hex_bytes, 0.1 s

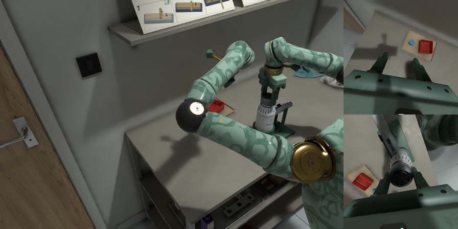R 350 572 839, 1 100 2, 28 1 -96, 55. L 115 506 841, -38 82 43, 75 0 67, 64. Base. Camera 802, -5 59 80, 100 8 0

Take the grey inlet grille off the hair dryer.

8058047C580080080095B8008008008008008006A6800800800
